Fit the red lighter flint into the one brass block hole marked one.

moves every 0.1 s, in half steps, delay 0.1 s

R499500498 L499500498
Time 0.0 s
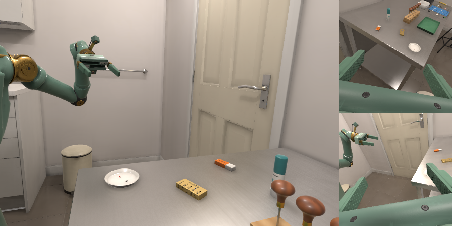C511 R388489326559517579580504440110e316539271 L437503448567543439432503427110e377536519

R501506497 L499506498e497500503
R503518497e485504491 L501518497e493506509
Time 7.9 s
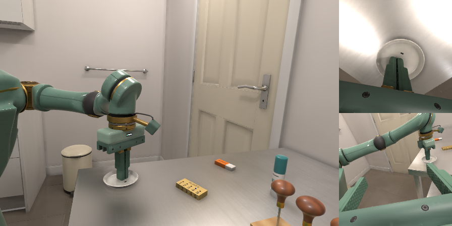C511 R388514326559517579580504440110e312560266 L472565368501600499440500420001e434529427

hold
hold
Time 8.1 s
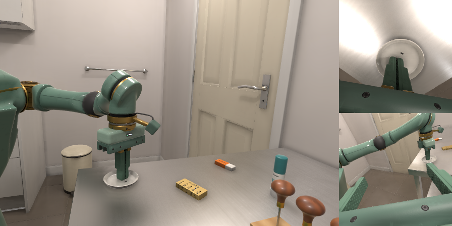C511 R388514326559517579580504440110e312560266 L472565368501600499440500420002e434529427

hold
L499486498493500494504
L503470497485502484500
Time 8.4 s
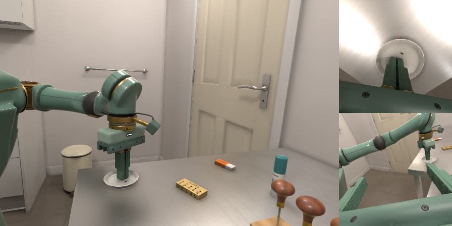C511 R389514326559517579580504440110e312560266 L472565368502600498440500420002e434529427

L517448493470506469500
L532434487455506453500
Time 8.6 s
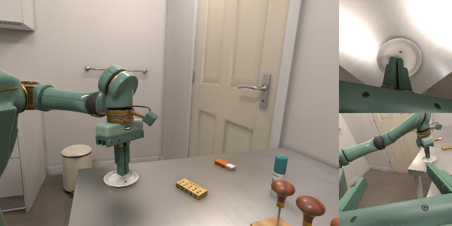C511 R388514326559517579580504440110e312560266 L473561367510599491439499421001e435530431

L551440482446506442500
L568454477442506437500
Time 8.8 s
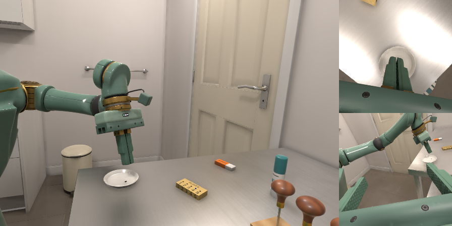C511 R388514326559517579580504440110e312560266 L477553365529592472437496423001e437533439

L577476473443506435500
L577494473445504434500
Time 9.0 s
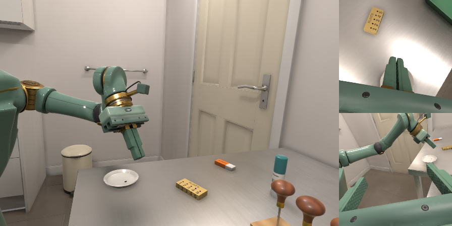C511 R388514326559517579580504440110e312560266 L485549363548574453434495425001e436542446

L565512478453504443500
L546524486464504454500
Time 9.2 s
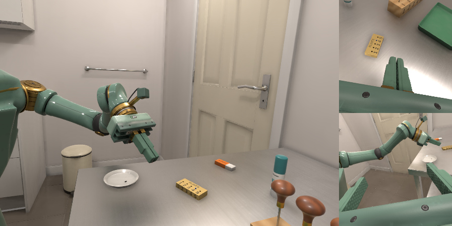C511 R388514326559518579580504440110e312560266 L494550360562551440432497427001e434553450

L525528492477502470500
L509524496488500486500
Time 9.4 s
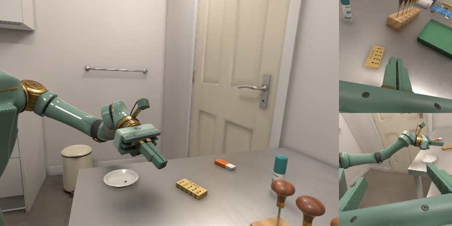C511 R389514326559518579580504440110e312560266 L498553359567535434430499428001e430561453

hold
L499504498
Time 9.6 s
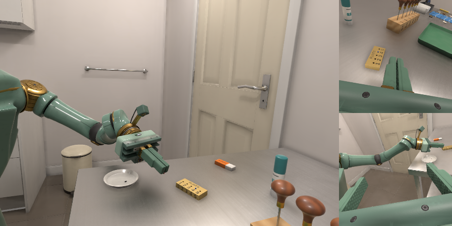C511 R388514326559518579580504440110e312560266 L499555359568530433430499428001e428565454

hold
hold
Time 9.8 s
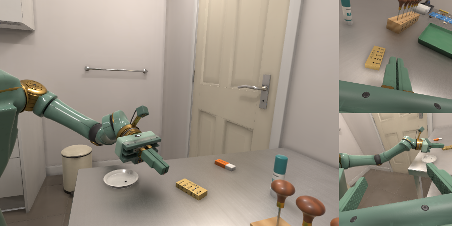C511 R388514326559517579580504440110e312560266 L499555359569529433430499428001e428565454

hold
hold
L508502503
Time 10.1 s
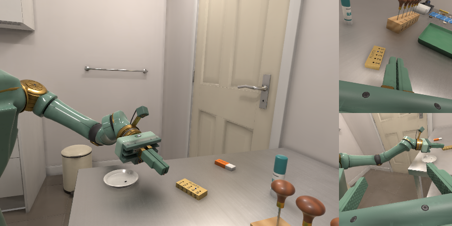C511 R388514326559517579580504440110e312560266 L499555358569529433430499428001e428565454

L518506508
L528510510
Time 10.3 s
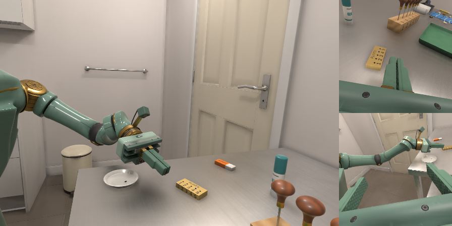C511 R388514326559517579580504440110e312560266 L500556359568529433430499428001e428565454

L534512514
L535514516
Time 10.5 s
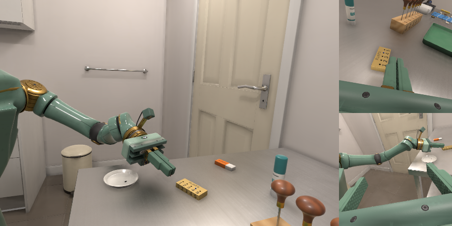C511 R388514326559517579580504440110e312560266 L504557360568530433430499428001e428564455

L531514513
L521514509
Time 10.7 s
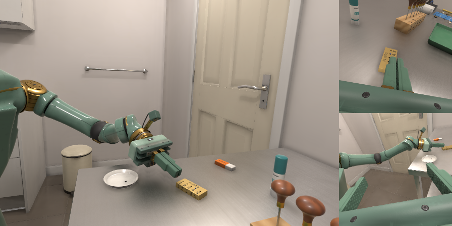C511 R388514326559517579580504440110e312560266 L508559362568530433430499428001e429563455

L510514504
L503512501
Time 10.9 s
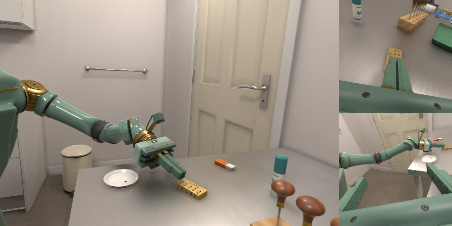C511 R388514326559517579580504440110e312560266 L509560363568529433430499428001e429562456

L500508500
hold
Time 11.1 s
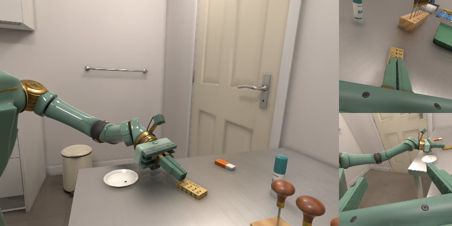C511 R388514326559517579580504440110e312560266 L510561363569529433430499428001e429563456

hold
L499502498
L499498498
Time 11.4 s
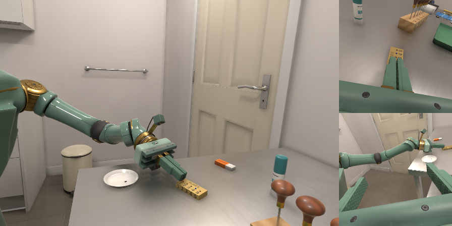C511 R388514326559517579580504440110e312560266 L510561363569529433430499428001e429563456

hold
L500500496
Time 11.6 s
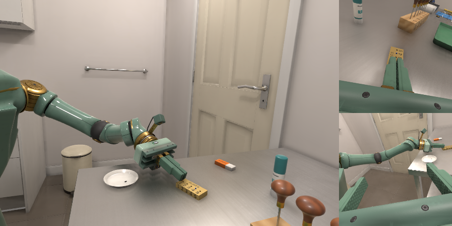C511 R389514326559517579580504440110e312560266 L510561363569529433430499428001e429563456

L500500496
L501502497
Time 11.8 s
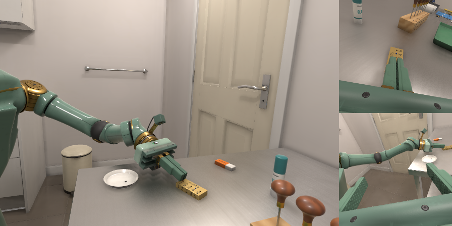C511 R388514326559517579580504440110e312560266 L510561363568529433430499428001e429563455

L503502497
hold
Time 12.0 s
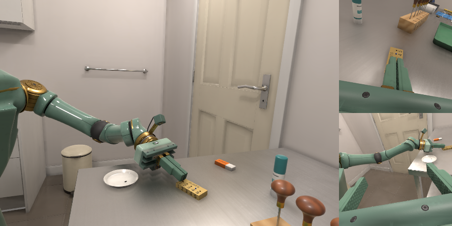C511 R388514326559517579580504440110e312560266 L510561363568529433430499428001e429562455

hold
hold
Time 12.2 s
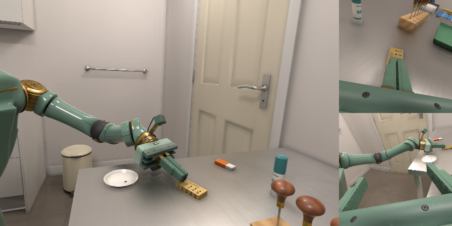C511 R388514326559517579580504440110e312560266 L510561362568529433430499428001e430562455

L500502500
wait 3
L501500497
hold
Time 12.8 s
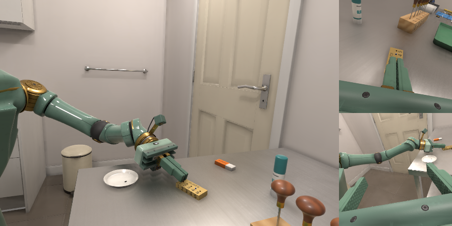C511 R388514326559517579580504440110e312560266 L510561362568529433430499428001e430562455

L501500497
hold
L499500498
